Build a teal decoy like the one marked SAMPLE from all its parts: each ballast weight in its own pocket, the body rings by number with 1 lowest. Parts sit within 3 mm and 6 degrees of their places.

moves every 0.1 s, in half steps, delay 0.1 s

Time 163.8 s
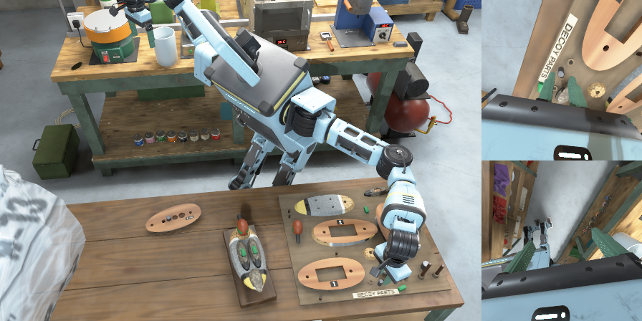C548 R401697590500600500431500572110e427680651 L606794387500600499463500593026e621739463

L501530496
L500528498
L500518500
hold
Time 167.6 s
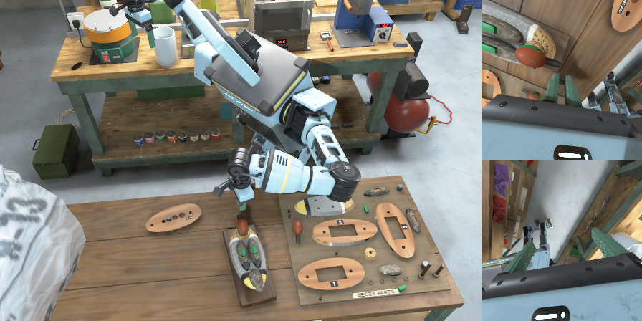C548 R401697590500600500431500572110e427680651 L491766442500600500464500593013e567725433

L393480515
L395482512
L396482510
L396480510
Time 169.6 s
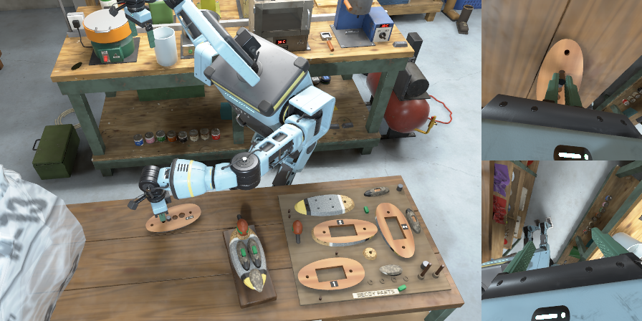C548 R401697590500600500431500572110e427680651 L421795450499600500464500593013e498737454

hold
hold
L500508500
L500514500500498502500
L502516500
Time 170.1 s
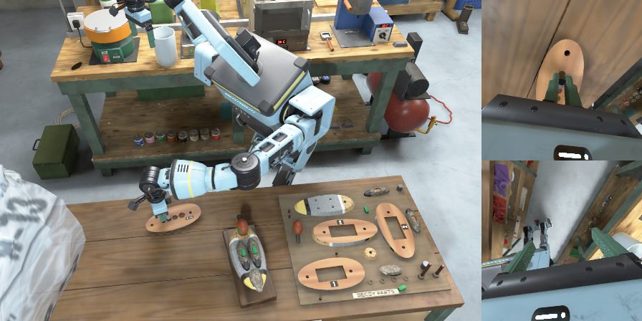C548 R401697590500600500431500572110e427680651 L421796450499600500463500593013e498737454

L502514500
L500516500
L500516500
L500510500
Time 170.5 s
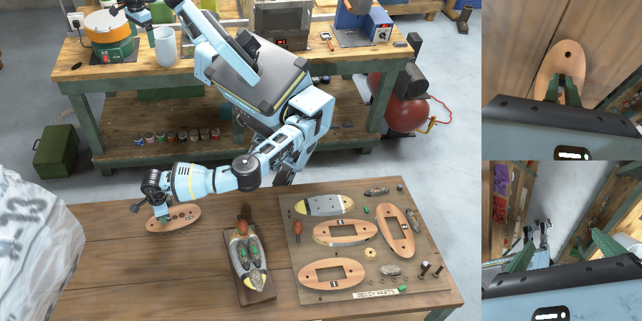C548 R401697590500600500431500572110e427680651 L421800450498600500463499593013e499740454

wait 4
L500502502
hold
hold
hold
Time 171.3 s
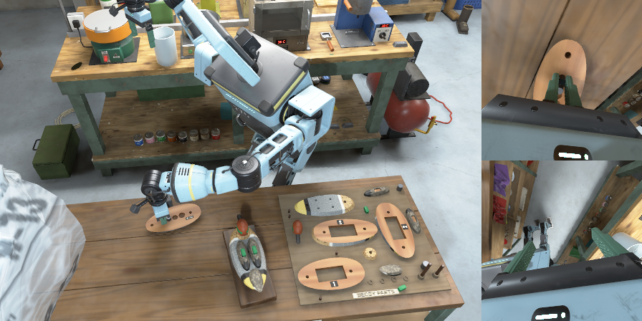C548 R401697590500600500431500572110e427680651 L421800451498600500463500593013e499740454

L498502500500500500515
L498502500500500500510
L500502500
hold
L500492500
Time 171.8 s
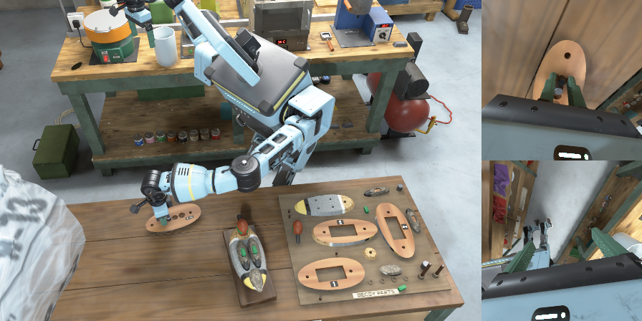C548 R401697590500600500431500572110e427680651 L421801451498600500463500593023e499740454

L500474500
L500448500e500466498
L500422498e498452500
L506406499e506448497
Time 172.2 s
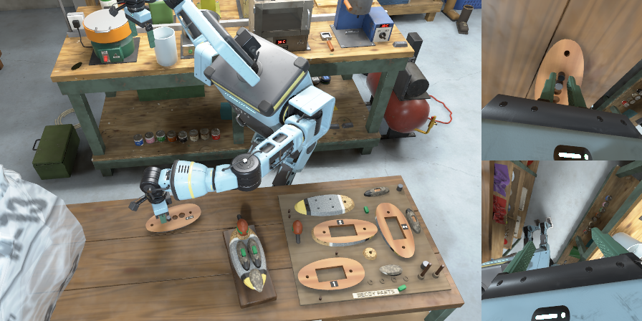C548 R401697590500600500431500572110e427680651 L421795451498600500463500593023e499736454

L516398498
L539410497
L571438496
L598464494
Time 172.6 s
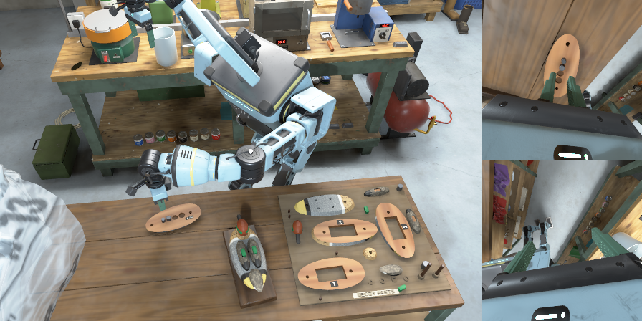C548 R401697590500600500431501572110e427680651 L427773450498600499463500593023e508724448

L608486493e599486443
L610498495
L612502495
L612504495
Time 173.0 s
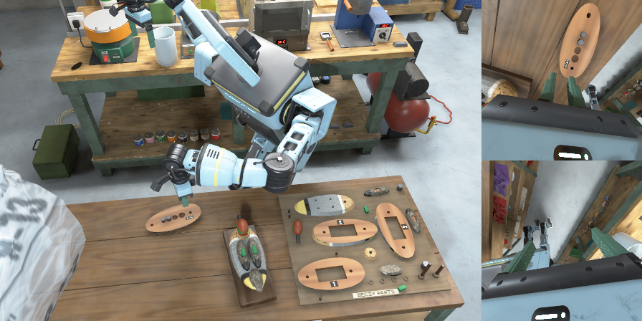C548 R401697590500600500431501572110e427680651 L451769449498600499463500593023e531723436

L610502495
L610502495
L612502495e607506489
L612504495e605504501
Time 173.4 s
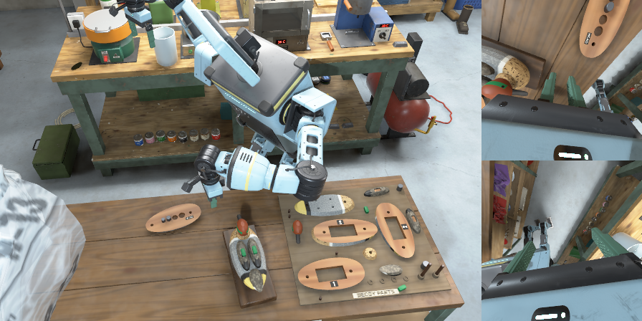C548 R401697590500600500431501572110e427680651 L472770448498600499463500593023e548724433

L612504495e606508507
L612504493e611516514
L612502491500500498500e610514523
L613502490
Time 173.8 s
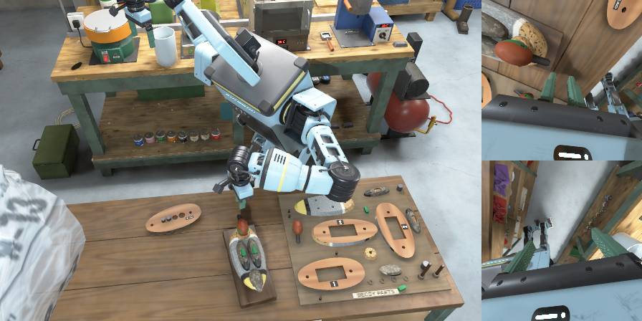C548 R401697590500600500431501572110e427680651 L499770446498600499463500593023e579727435

L611502489
L607502487502500498500
L609502483
L610502481
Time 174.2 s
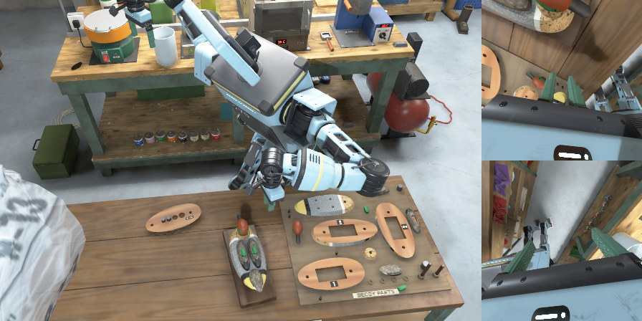C548 R401697590500600500431501572110e427680651 L523771443498600499463500593023e603733446

L608502479
L606502477
L607502473e569530572
L605502470
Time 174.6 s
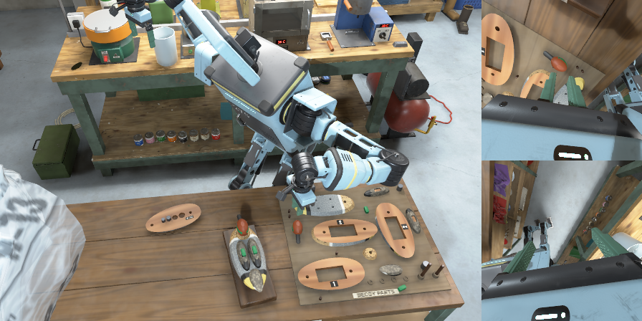C548 R401697590500600500431501572110e427680651 L544771439498600500463500593023e617737458

L605500468e548506573
L606500466500500498500e546484573
L602502464e537468566
L602502462e528458558
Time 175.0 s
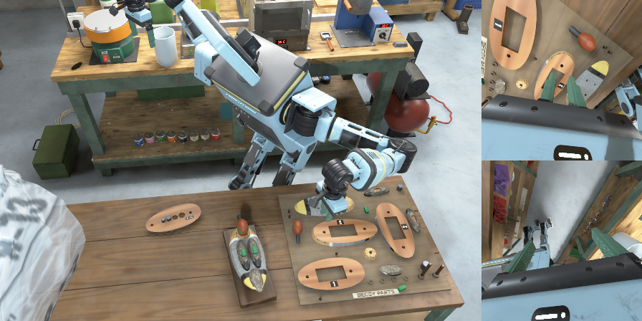C548 R401697590500600500431500572110e427680651 L567771432499600500463500593023e629739474

L603500458e521462549
L601500456
L599500455
L599502455
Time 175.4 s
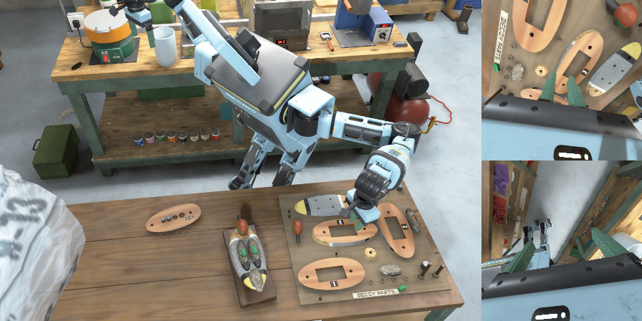C548 R401697590500600500431500572110e427680651 L593772421499600500463500593023e634731486

L599502455e500504500
L599502455
L599502453
L599502453
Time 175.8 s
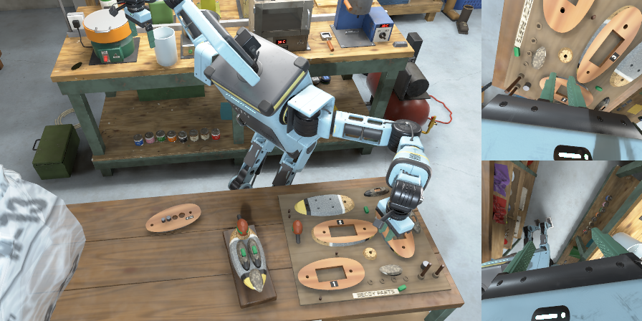C548 R401697590500600500431501572110e427680651 L615772412499600500463500593023e634731485

L597502453
L597502453
L595504453
L587510458
